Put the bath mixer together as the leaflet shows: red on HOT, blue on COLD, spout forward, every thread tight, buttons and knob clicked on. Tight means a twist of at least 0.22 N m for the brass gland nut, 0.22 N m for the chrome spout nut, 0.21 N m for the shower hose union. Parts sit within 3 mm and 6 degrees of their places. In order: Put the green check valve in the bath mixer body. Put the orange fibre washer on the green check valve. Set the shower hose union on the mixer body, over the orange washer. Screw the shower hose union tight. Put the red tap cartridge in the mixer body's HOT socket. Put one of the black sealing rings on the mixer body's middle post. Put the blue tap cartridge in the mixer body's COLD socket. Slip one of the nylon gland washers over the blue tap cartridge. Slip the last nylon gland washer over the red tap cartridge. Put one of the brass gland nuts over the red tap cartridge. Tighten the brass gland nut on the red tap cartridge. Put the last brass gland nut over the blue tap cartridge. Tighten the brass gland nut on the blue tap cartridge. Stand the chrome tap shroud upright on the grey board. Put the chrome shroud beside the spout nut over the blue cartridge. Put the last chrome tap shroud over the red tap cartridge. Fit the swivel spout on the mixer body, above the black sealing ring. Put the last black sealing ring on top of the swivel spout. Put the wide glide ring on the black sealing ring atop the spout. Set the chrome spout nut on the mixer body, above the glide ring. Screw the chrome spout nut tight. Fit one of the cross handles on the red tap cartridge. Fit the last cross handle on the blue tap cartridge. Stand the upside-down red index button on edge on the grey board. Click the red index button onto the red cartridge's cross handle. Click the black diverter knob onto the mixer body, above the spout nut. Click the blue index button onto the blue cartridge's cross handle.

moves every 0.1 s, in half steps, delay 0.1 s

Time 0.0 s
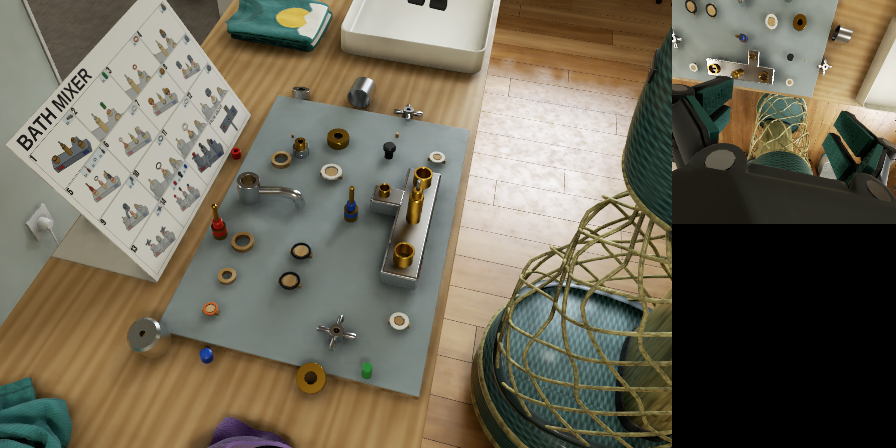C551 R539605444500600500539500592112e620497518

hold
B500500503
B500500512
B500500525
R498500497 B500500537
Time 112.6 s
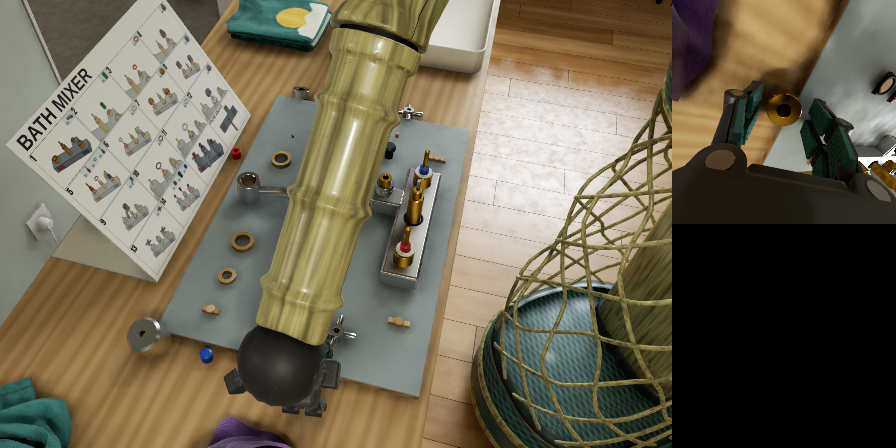C551 R494689338509593535512464593058e530557398

R500500500500498500460
R500500500500498500460
R500500500500500500460
R500500500500500500460
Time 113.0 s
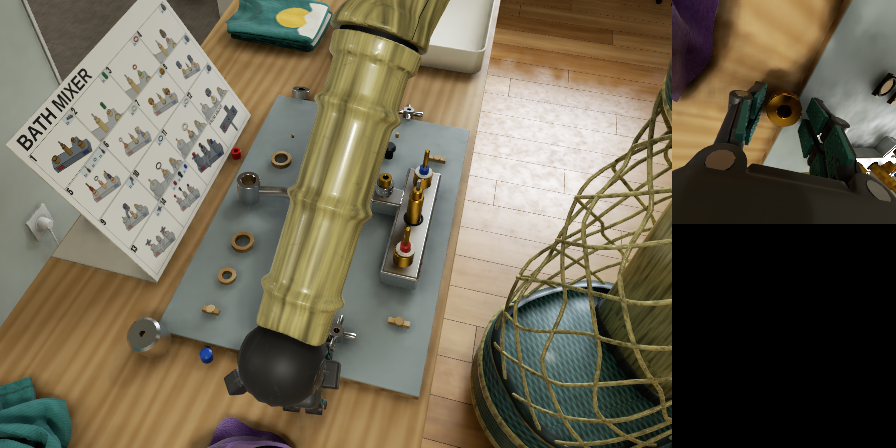C551 R494689338509593535511464593041e530557398

R500500500500500500490
R500500500500500500490
R500500500500500500490
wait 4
R501484497
R501468497
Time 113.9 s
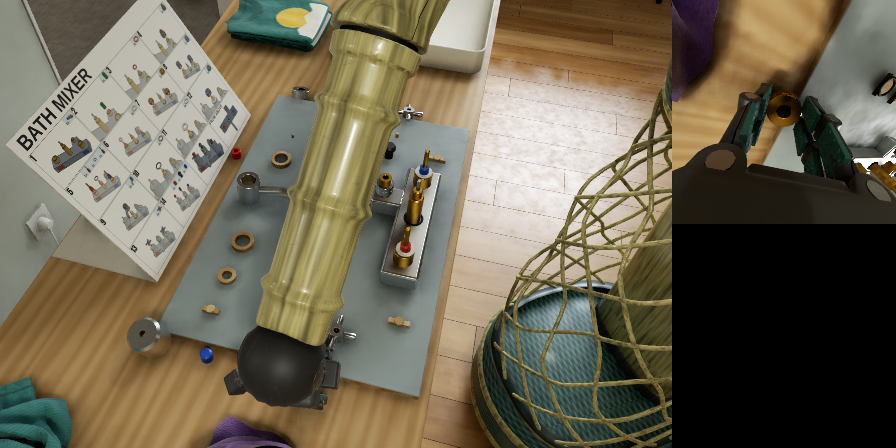C551 R494689338509593535511464593039e530557398

R513458513498500501500e492452521
R526458533496496500500e487432536
R537452555488488500500e487404553
R547446567483482499500e488388571
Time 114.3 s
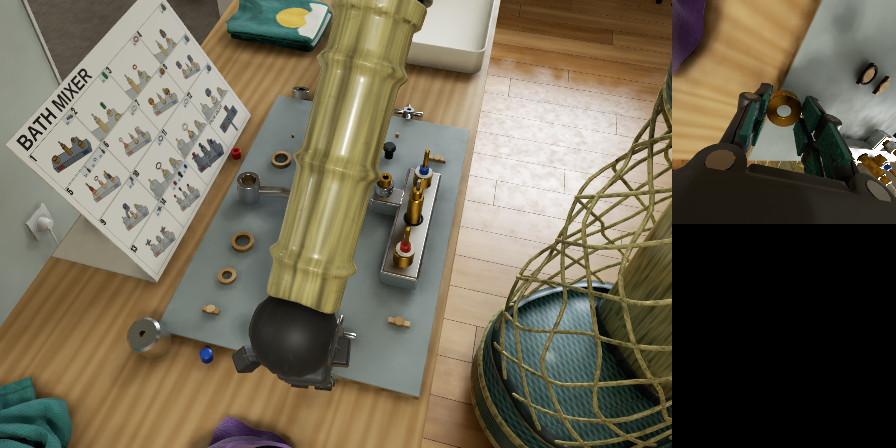C551 R498681342507594533509467594039e529546402

R555442572483482499500e492388581
R556444573485484498500
R556446573485484498500
R553446573483482499500
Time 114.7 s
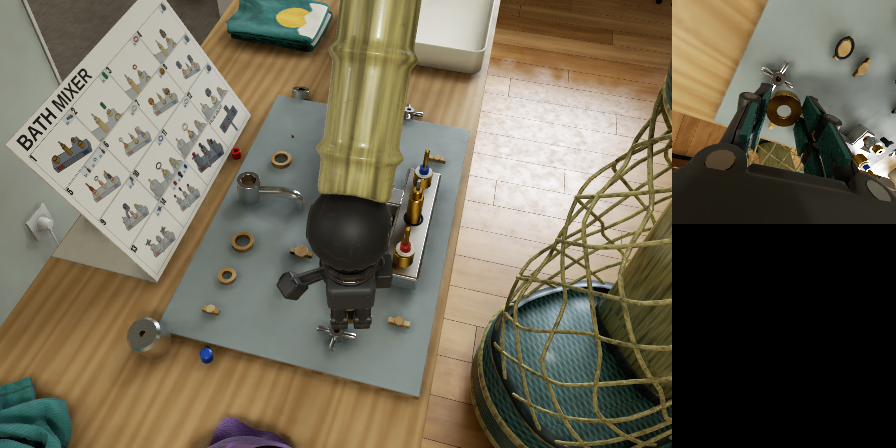C551 R509669358503598520496480598039e528522418

R554446575484482501500e511418581
R555450576486482500500
R555464576485482498500
R555480572485484498500
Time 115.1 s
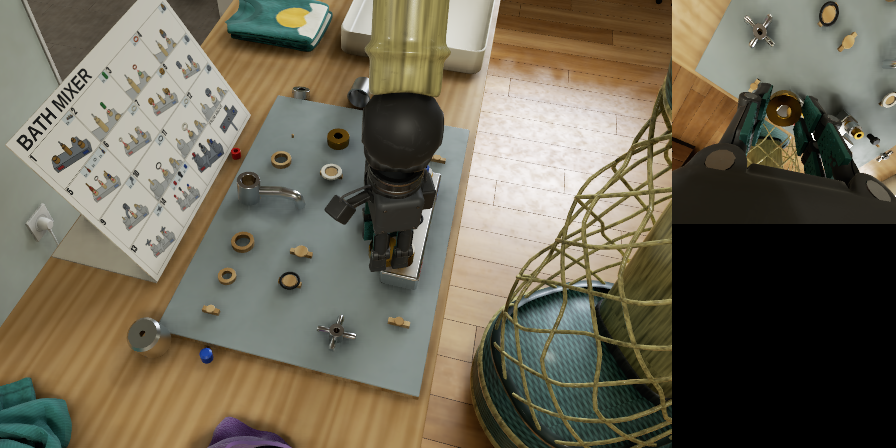C551 R521658375500600508482492598039e531503435

R544500558488488500500e511470536
R529514538493492500500
R515512519
hold
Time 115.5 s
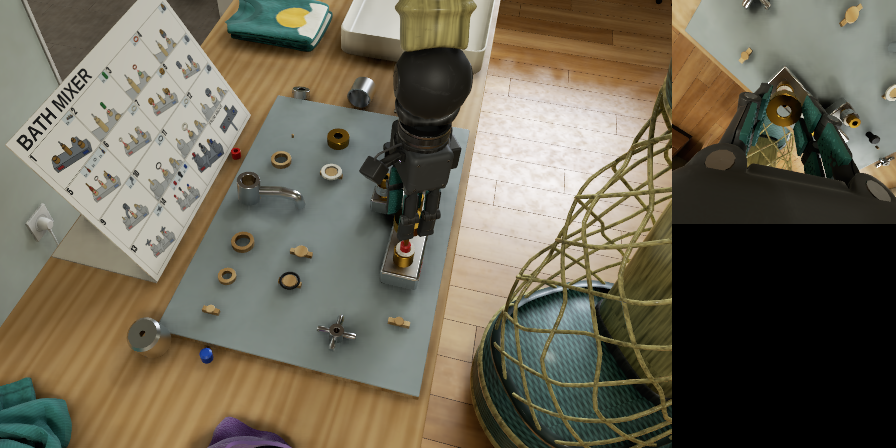C551 R530658386500600499474501597039e534495443

hold
hold
R502520499
R501538497
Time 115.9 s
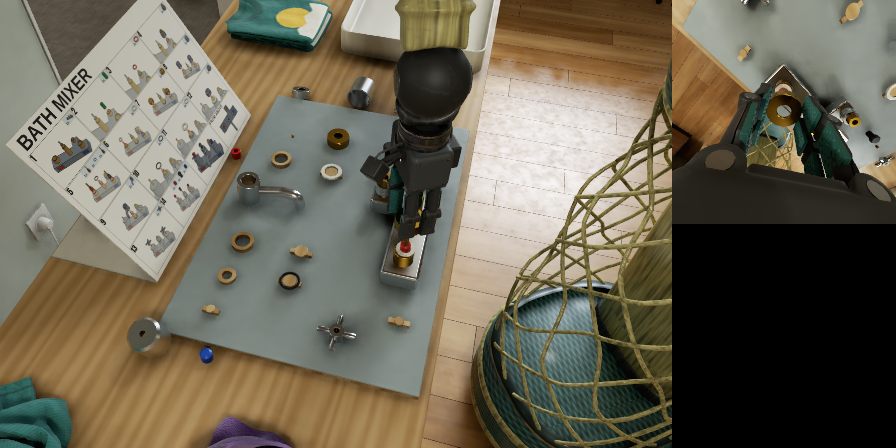C551 R530659386500600499474501597039e533495443

R500546496
R499540498
R500522500
R501504502
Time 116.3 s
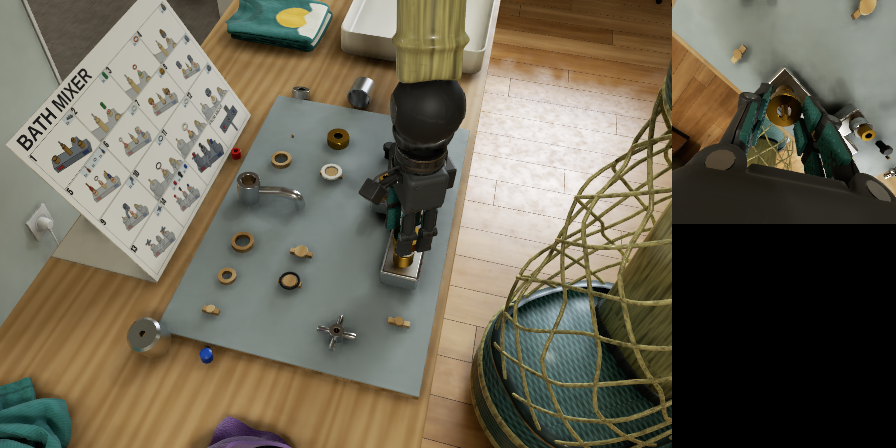C551 R530668385501600500474500597039e532501436

hold
hold
R500500500e498502504
R500504500e497504499
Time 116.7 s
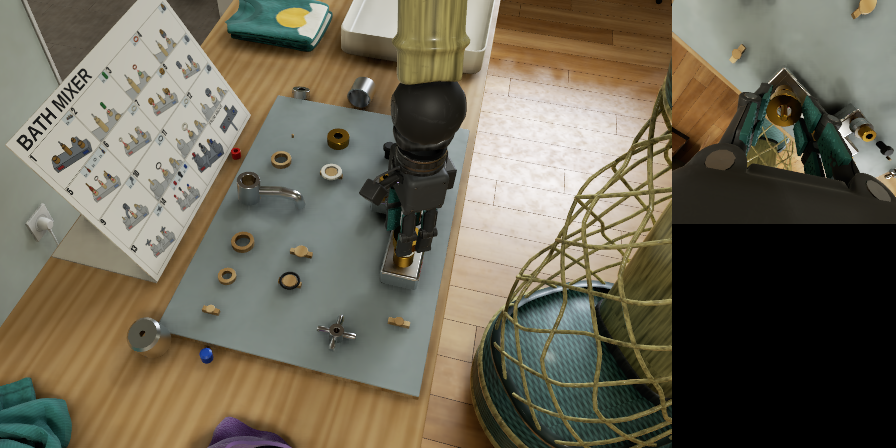C551 R530668386500600500474500597039e532501435

R500508500e498506494
R500510500e499506491
R502508499e499506491
R502508499e499506491
